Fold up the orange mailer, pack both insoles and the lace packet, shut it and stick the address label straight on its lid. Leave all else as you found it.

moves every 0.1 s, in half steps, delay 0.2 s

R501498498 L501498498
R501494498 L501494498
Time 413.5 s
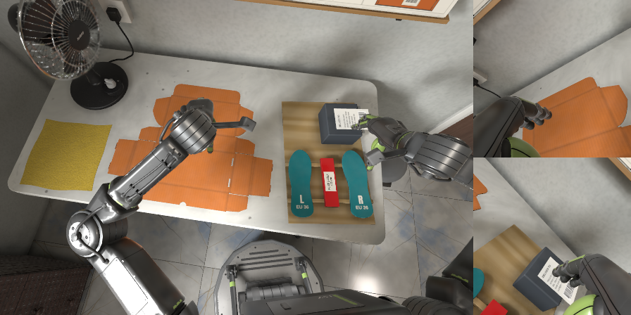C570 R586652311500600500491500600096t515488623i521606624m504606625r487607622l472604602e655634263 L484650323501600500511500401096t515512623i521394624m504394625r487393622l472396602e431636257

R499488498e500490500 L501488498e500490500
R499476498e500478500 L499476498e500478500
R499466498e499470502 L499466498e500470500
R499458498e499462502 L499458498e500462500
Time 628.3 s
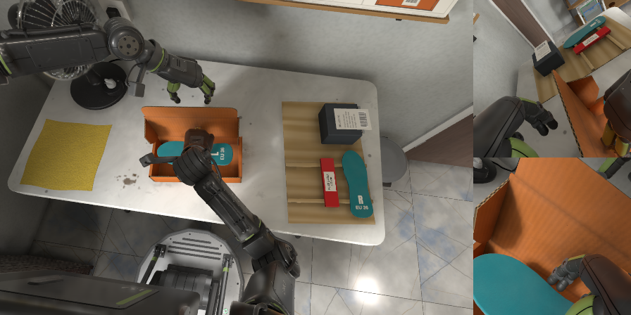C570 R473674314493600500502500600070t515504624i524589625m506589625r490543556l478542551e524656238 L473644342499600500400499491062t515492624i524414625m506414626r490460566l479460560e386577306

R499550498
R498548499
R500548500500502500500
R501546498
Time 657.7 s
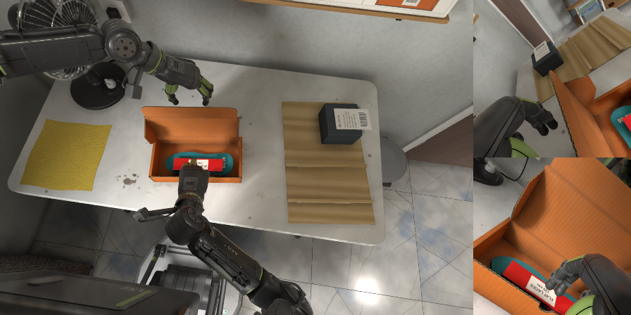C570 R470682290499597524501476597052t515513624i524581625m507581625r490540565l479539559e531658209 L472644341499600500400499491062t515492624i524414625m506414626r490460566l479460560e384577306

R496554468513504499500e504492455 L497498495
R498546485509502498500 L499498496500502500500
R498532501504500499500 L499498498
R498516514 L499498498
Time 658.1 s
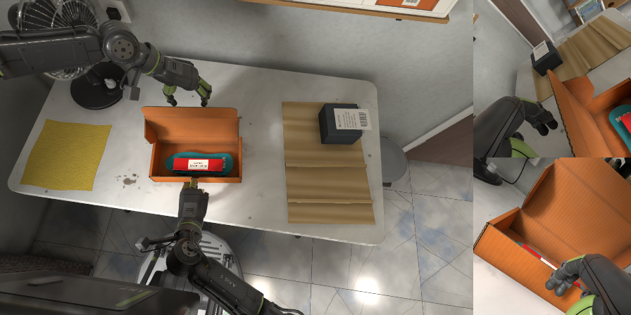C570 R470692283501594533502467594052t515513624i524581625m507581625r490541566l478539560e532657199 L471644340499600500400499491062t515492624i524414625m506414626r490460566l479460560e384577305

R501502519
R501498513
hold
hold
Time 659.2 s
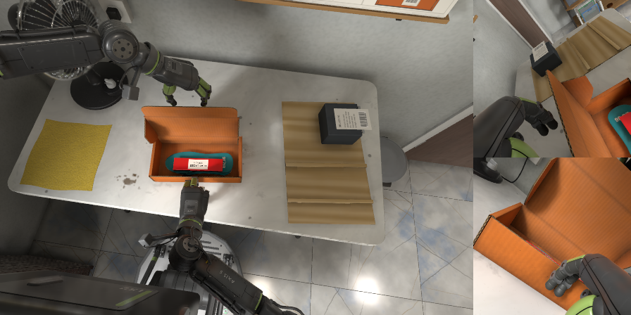C570 R470694286501594534502466594052t515513624i524581625m507580626r490541566l478539560e531657201 L471644340499600500400499491062t515492624i524414625m506414626r490460566l479460560e384577305

hold
R502498499 L497500472500498500500e491480495
R502498499502498501500 L496502445500496500500
L495506432
L497514435
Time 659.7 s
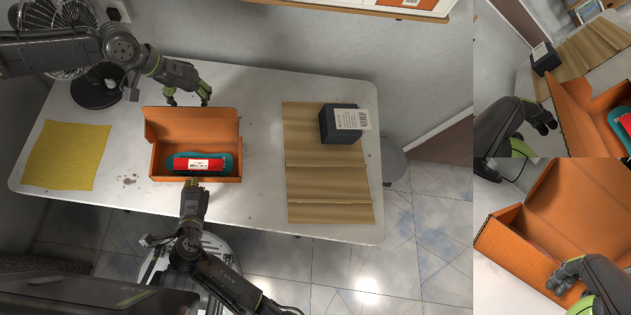C570 R470695286501594534502466594052t515513624i524581625m507580626r490541566l478539560e532658201 L471645336499600500400499491062t515491624i524414625m506414626r490460566l479460560e382573305

L498524439t501501500
R500498500 L498530444
Rm500502499 L497540449e516484500
Rm500503499 L497548458e520496503
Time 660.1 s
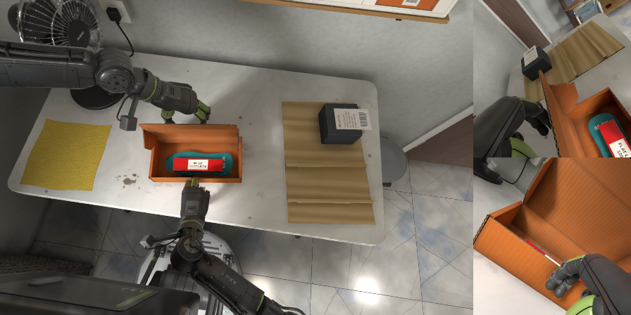C570 R470694286500594535502465594051t515513624i524581625m506578626r490541566l478539560e532658201 L471648323500600500401500490063t514492624i523414625m506414626r490460566l479460560e381569304

L500556469t502500500e511526507
L498564483t501500500e504554509
L499568496e500566508
Rm500501501 L499560504t499500500e507552506
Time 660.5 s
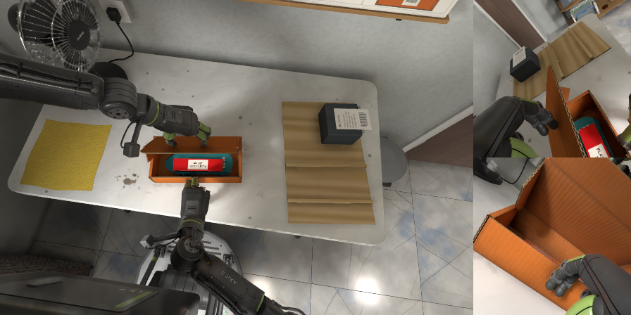C570 R470694286500594535501465594052t515513624i524581625m506581625r490541566l478539560e532657201 L471659315500600500401500490063t515492624i523414625m506414626r490460566l479460560e383573305

Rm500501501 L499538504
Li501501500
hold
L498498499
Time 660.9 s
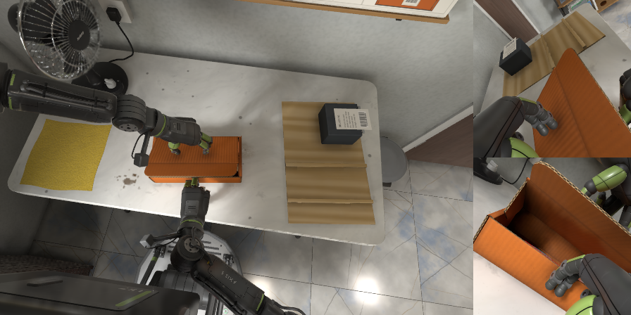C570 R470694286500594535502465594052t515513624i524581625m506580625r490541566l478539560e532657201 L471670316500600500401500490063t515492624i523414625m506414626r490460566l479460560e384581306

R500498494498500499500 L498500499
R501490467494498498500 L498504499
R501480440490498499500 L498510499
R502474430487498501500m500499500 L498514499499498502500
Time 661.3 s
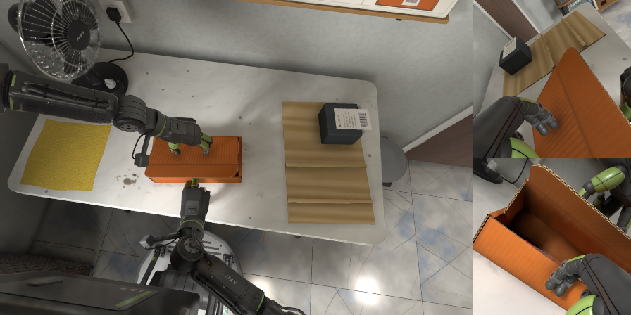C570 R470694283500595533501467595053t515513624i524581625m506581625r490541566l478539560e533657199 L471670316500600500401500490063t515492624i524414625m506414626r490460566l479460560e384581306

R500472436488496505500e522484471 L499518502
R502464463494494515500e537480487 L499524510502498501500
R505456491500492525500e548474498 L498528516
R506450508504492530500e554470506 L497532518i499501500
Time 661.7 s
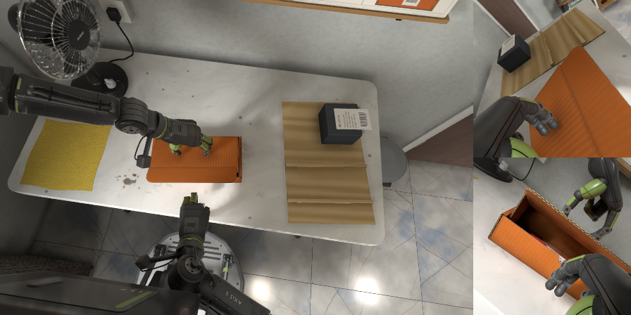C570 R471687271494597526500474597052t515513624i524581625m506580625r490541566l478539560e538653193 L471674317500600500401500489063t515492624i524415625m506414626r490460566l479460560e385584306

R507450514504492530500e551472511 L500532516
R502458515503494519500e532484513 L498526514
R500466515505498505500e509498513 L499520512
R498472516506500500500 L497518510
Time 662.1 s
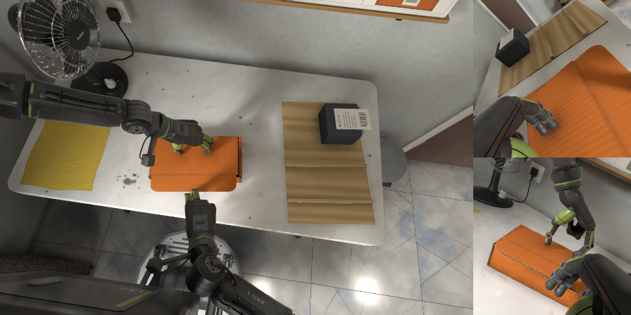C570 R471677273474593527500472596052t515513624i524581625m506580625r490541566l478539560e548648195 L471680320500600500401500488062t515492624i524415625m506414626r490460566l479460560e386589306

R498476524506500500500 L496516507i499500501
R500486548506500500500 L494514507m500499500
R499494572508500500500 Li500499500
R500498585508500500500 L496516507i500498500m500499500
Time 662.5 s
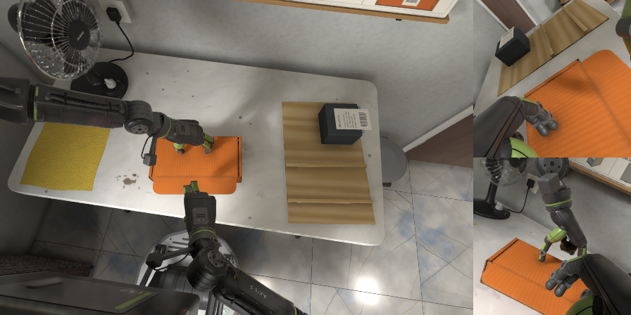C570 R471672280474591531499468595052t515513624i524581625m506580625r490541566l478539560e547649200 L471681321501600500401501489061t515492624i524416626m506415625r490460566l479460560e386592306

R500500585508500500500e490510560
R501500552
R500498516 Li498497501
R500498500
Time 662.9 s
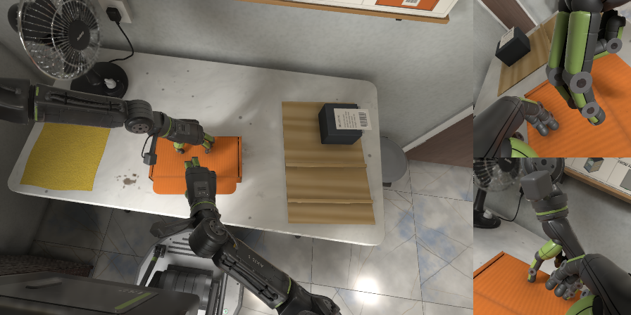C570 R471672296474590536499463593052t515513624i524581625m506580625r490541566l478539560e545652211 L471682321501600500401501489062t516493624i525417625m507415625r490460566l479460560e386592306

Lt499498500i498496500
Li497495500
hold
R499500502 Lt499498501
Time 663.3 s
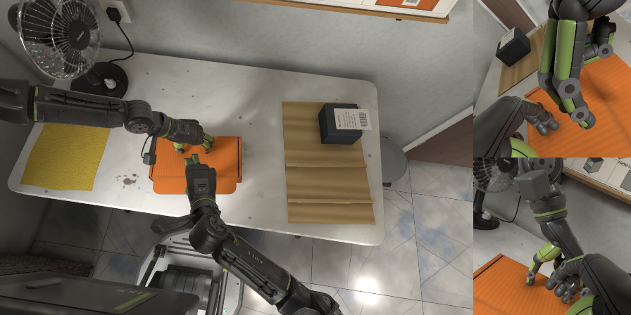C570 R471672296474590536499463593052t515513624i524581625m506580625r490541566l478539560e545652211 L471682321501600500401501489063t516492624i524416625m506414625r490460566l479460560e385592306

R501502504 Lm500500501
Lt498498501
Lt498498500i499497500
R500498500 Lt499498500i500499500m500501500r500500499l500500499
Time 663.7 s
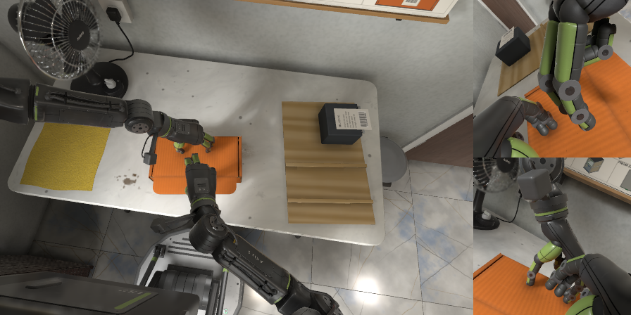C570 R471673296474590536499463593052t515513624i524581625m506580625r490541566l478539560e545652211 L471681321501600500401501489063t516492625i523414626m507414625r490460566l479460560e386592306

Li501500500r500500498l500500498
R499508502504502501500 Li501501500r500500497
R499526502508502500500 Ll500500498
R500534500513502499500
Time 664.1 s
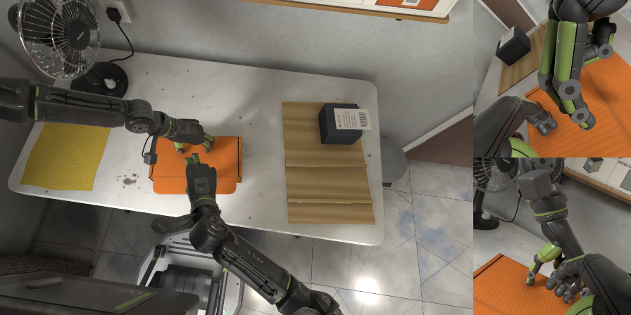C570 R471673297474589537500462592052t515513624i524581625m506580625r490541566l478539560e544652210 L471682322500600500401500488063t517493625i524414625m507415625r490460564l479460558e386592306

R500534500518502501500
R500530500523502500500
R501526498525500500500e475506454
R501528502527500499500t499499501e467508454
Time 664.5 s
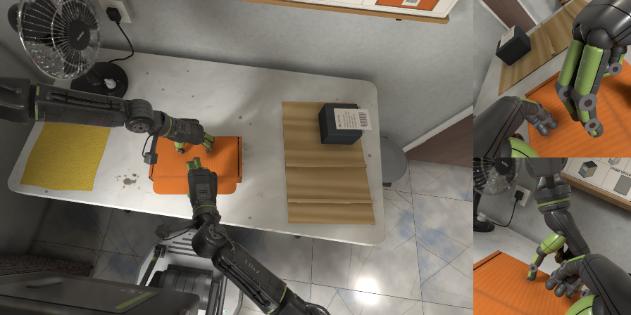C570 R471680297474583549501450586052t516514624i524581625m506580625r490541566l478539560e541653201 L471681322500600500401500488063t517493625i524414625m507415625r490460563l479460557e386592306

R502530509530502498500e451512452
R499526510523502498500e454512463 L493516502
R499518510t498498501e472508482
Rt498496501
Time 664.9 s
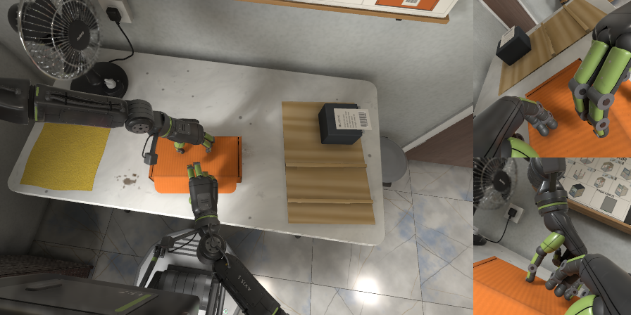C570 R471683296475573564500434575049t516516624i524581625m506580625r490541566l478539560e534655192 L471681322500600501401500488063t516493625i523414625m507415625r490460563l479460557e386592306

Rt498494501
Rt498493501
Rt498492501
Rt497491501
Re513500520
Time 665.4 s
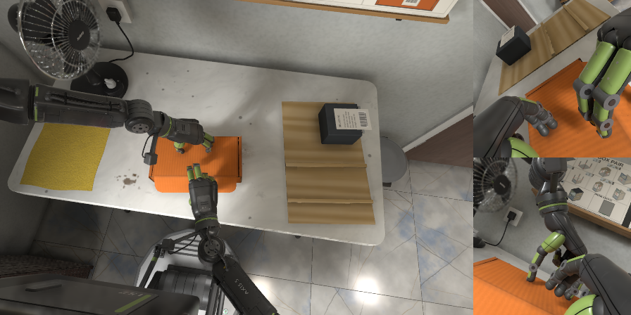C570 R471683296474573564500434575048t516517624i524581625m506580625r490541566l478539560e533655191 L471681321500600501401500488063t516492625i524414625m507415625r490460563l479460557e386592306

Rt497490500e531496537
R501512513e534494542
Rt498495500i500498500m500497500e530494543
R502502507492500500500t500502500i500489500m500490500
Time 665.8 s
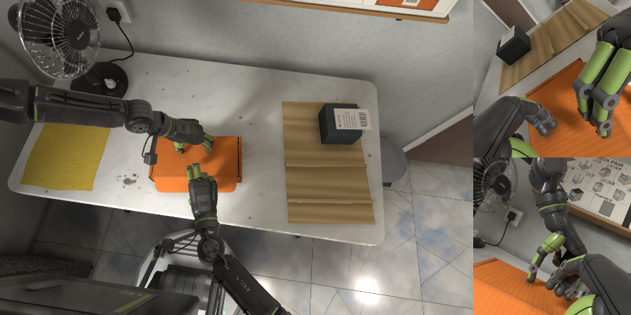C570 R471683296474572564501434575049t515516624i524581625m506580625r490541566l478539560e539654197 L471681322500600500401500488063t517492625i524414625m507415625r490460563l479460557e386592306

R502488499477500500500t500503500m500495500
R499466496469500500500t499503500i500495500m500495500
R498448493467500501500t499503500i500498500m500497500e528488549
R496446482468500498500t500503500i500499500e520492551
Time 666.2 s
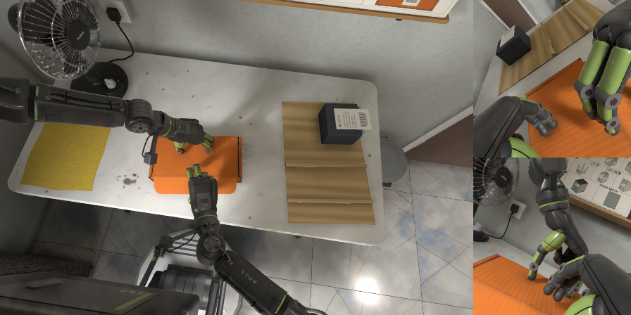C570 R471680295475581553501446584038t515519624i524571625m506573625r490541566l478539560e544652204 L471681322500600500401500488063t517492625i524414625m507415625r490460563l479460557e386592306

R495452472467502491500t500504500e501500544
R490464460471502486500t501506499i500497499m500497499l501500499e479512534 L493516502
R485476448473504478500t500501500i500499500m500499500l501500500e459524522 L495516505499502502500
R484486442476506475500t500501500i500501500e440532517
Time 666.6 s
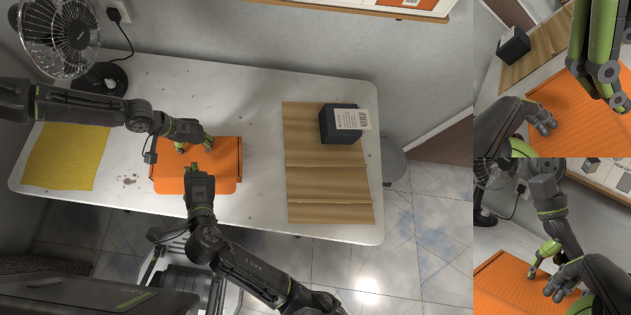C570 R470670289480593532500467594032t515523624i524570625m506570625r490541566l478539560e545652213 L471681322500600500401500488063t517493625i524414625m507416625r490460563l479460557e386592306

R484486444476506475500m500501500 L494514507
R490490458480506480500i500501500 L494512513507500504500
R494494478489504489500 L494506521514500504500e510488503
R498498491495502495500 L495500526519498505500r500499499e506488502
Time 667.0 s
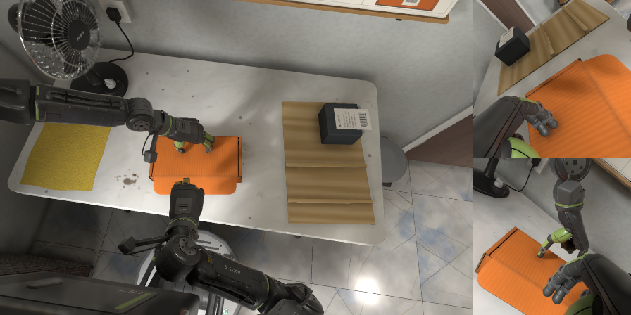C570 R468668276498599516500484599031t515524624i524570625m506570625r490541566l479539560e532658216 L471681323500600501401500489062t517492625i525414625m507416625r490460563l479460557e386592306

L496496532521496506500e506488502
L499496541522498504500t500501499m500499500r500500502l500500502e510492501
Re499500502 L501498550522498504500e510500501
L500500539516498502500
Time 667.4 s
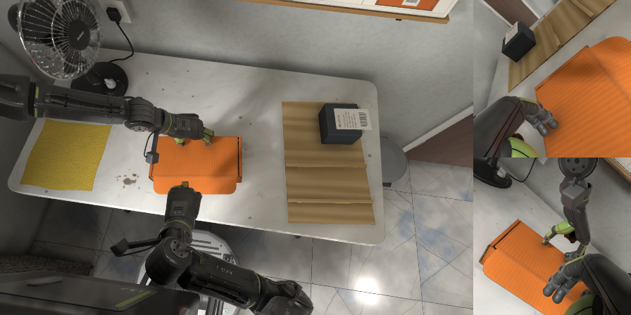C570 R468668275500599514501486599031t515524624i524570625m506570625r490541566l479539560e530658216 L471681330498599515401500488061t515491625i524414625m507415625r490459563l479460557e387590306

L498504516r500500502l500500501
hold
R499498498
L500498500
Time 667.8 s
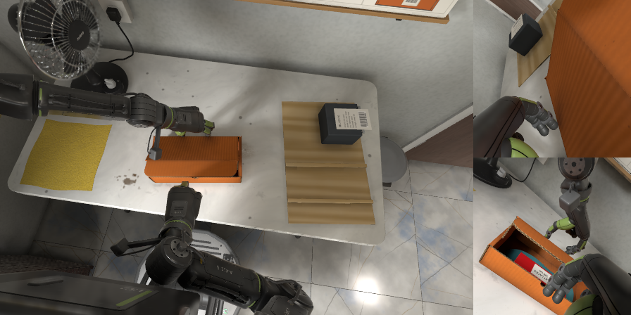C570 R468668275500599514501486599031t515524624i524570625m506570625r490541566l479539560e530659216 L471681335497598522401500487062t515492624i524415626m507415625r490460566l478461559e388591306

L500508508502500501500
L501518521504500501500
L502522517504500501500
L500522506
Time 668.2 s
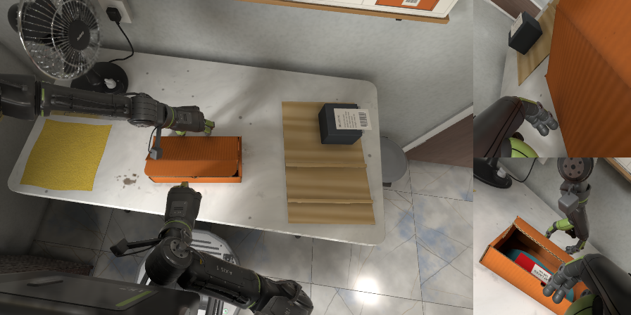C570 R468668275500599514501486599031t515524624i524570625m506570625r490541566l479539560e530659216 L471683338496597523401499487062t515492624i524415626m507415625r490460566l478461559e390592306

L499518496
L499512489
hold
L499500496
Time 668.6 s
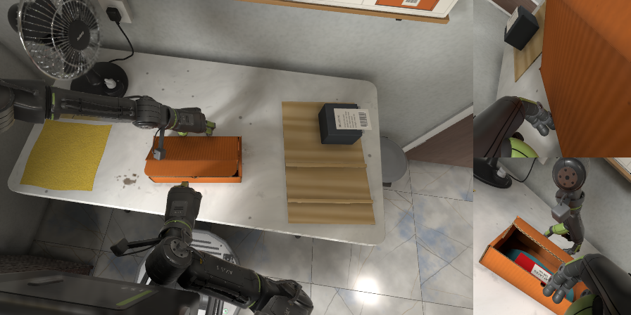C570 R468668275500599514501486599031t515524624i524570625m506570625r490541566l479539560e530659216 L471687338496597524401499487062t515492624i524415626m507415625r490460566l478461559e391596306

hold
Lt500500501
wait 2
Lt501500500
R499496498
hold
R499498498 Li500499500
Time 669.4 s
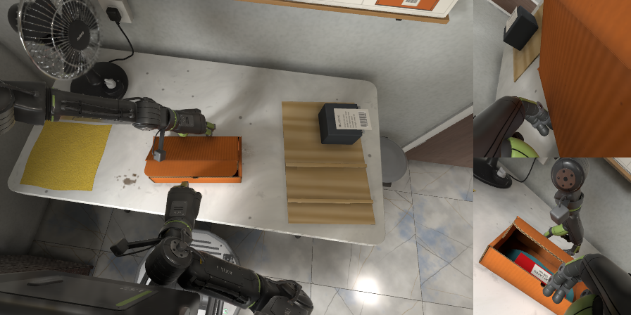C570 R468667275500599514501486599031t515524624i524570625m506570625r490541566l479539560e530659216 L471688338496597524401499487062t514492625i524415626m507415625r490460566l478461559e390596306

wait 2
R506492510498500499500 L499498496
R510486523496498501500 L499498496500498500500t502499500
R511484528496498501500
R511488528496500499500 L497498497
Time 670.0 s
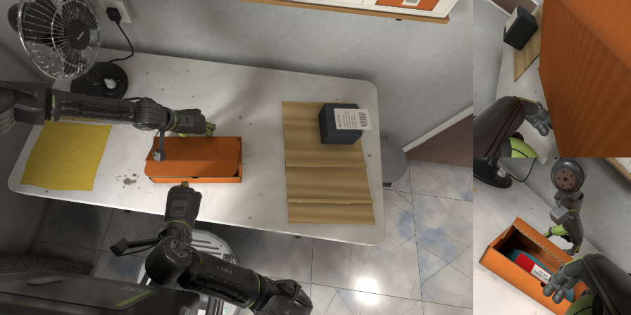C570 R469666277500599513501487599031t515524624i524570625m506570625r490541566l479539560e530659219 L471688337496597524401499487063t515492625i524414626m507415625r490460566l478461559e390596305

R507500527498500499500
R501512527 L499498498
R500522525502500501500 Li501501500
R499526527504500499500m500508503 Lt503501500
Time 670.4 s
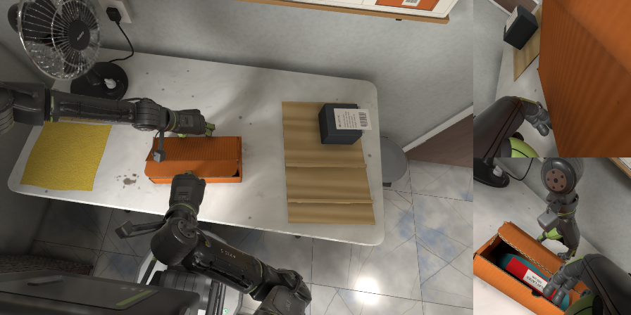C570 R470665283500599511500489599029t515524624i524570625m506565624r490541566l479539560e530658223 L470688338496597524401499486062t514491624i523414626m507415625r490460566l478461559e390596305

R501530527504500499500m500512503
R502532525504500499500m501514504
R502532523506500500500m501515503 Lt504501500
R501530521506500500500m501513503e513496497 Lt505501500
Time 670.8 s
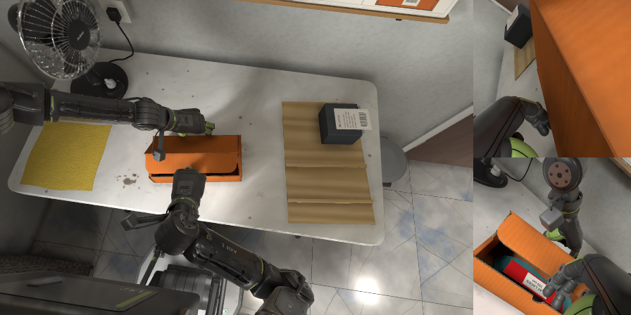C570 R470671288500599514500486599028t515524624i524570625m506563623r490541566l479539560e531658222 L470688338496597524401499486061t513491624i523415625m507415625r490460566l478461559e390596305

R501530519508500500500m500511502e513496497 Li502500500
R501528519512500501500m500508502e510498492 Lt505502500
R499526520516502500500e509498488
R500524523521502499500m500504501
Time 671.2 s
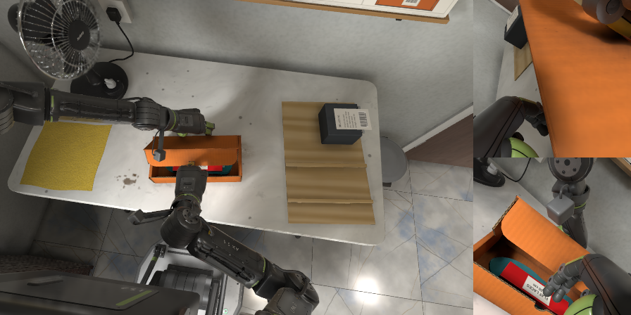C570 R470677293500598520499480598033t515524624i524570625m507573626r490541566l479539560e534657220 L470688338496597524401499486062t515492624i523415626m507415625r490460566l478460559e390596305

R502524523525500500500m500502500
R501522521525500500500m500501500
R500512515516500500500m499500500
hold
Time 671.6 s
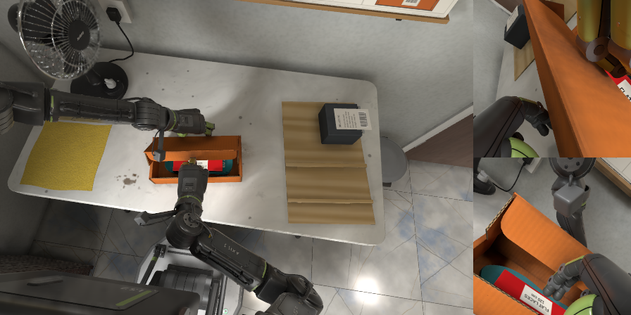C570 R471682299500593536500464593033t515524624i524570625m507574626r490541566l479539560e535657217 L470688338496597524401499486062t516492624i524415626m507415625r490460566l478461559e390596305

Rm500499500
Lt502500500
R500500494t500495500i500505500m500505499 Li501499499
R499498465496500499500
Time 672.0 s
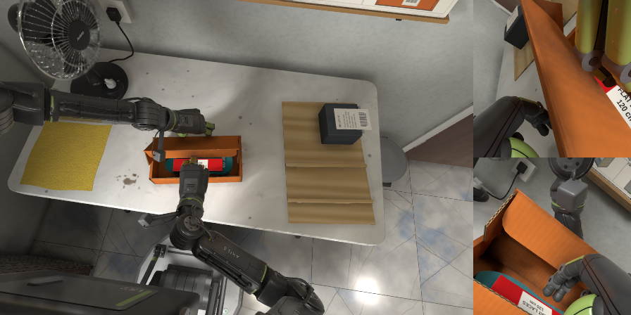C570 R470683300500591541500459591032t515524624i524570625m506572626r490541566l479539560e535657216 L470688338496597524401499486062t516492624i524415626m507415625r490460566l478461559e390596305

R499496435494500500500t500495500m500507499
R498494421494500500500
R498492421494500500500e513492458 Lt501500500
R500484430m500500501
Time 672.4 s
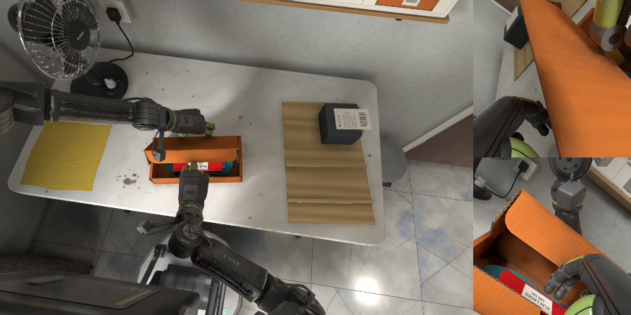C570 R470682291500592539500461592042t515519624i524575625m506577625r490541566l479539560e536656208 L470688337496597523401499486062t516492624i524415625m507415625r490460566l478460559e390596305

R499474442501500498500m500497500 Li499501500
R499456465511500499500m500497500 Lt499500500i499500501
R500442492518500501500
R500446523521500499500m500499500
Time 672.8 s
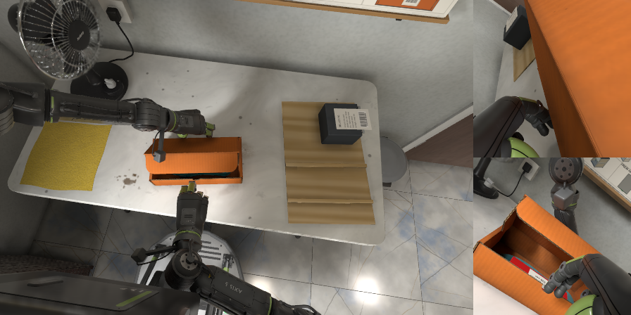C570 R470678277500592538500462592043t515519624i524575625m506577625r490541566l479539560e538654201 L470688337496597523401499486062t517492624i524414625m507415625r490460566l478461559e390596305

R500456548521500499500e499506533 Lt499500500
R501462560523500500500e501504544
R501466558521500499500
R501478535513500499500
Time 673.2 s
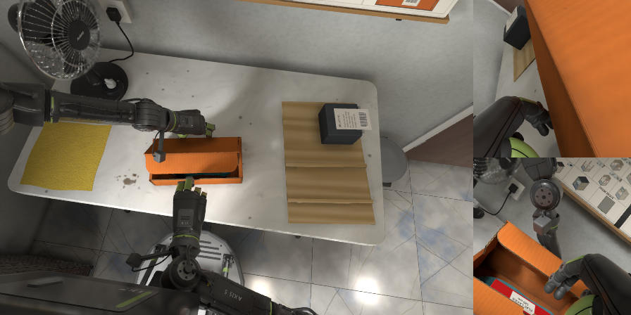C570 R471667285500585552500448585042t515518624i524575625m506575625r490541566l479539560e538655206 L470688337496597523401499486063t516492624i524414626m507415625r490460566l478461559e390596305

hold
hold
R499498498
R500494500
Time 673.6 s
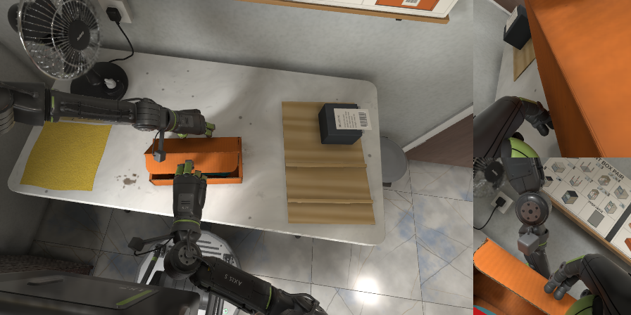C570 R471663291500581559500441581042t515518624i524575625m506575625r490541566l479539560e538655209 L470688337496597524401499486063t516492624i524414626m507415625r490460566l478460559e390596305

R501472513500498500500
R503452526500496500500
R503452536
R500468539500498500500
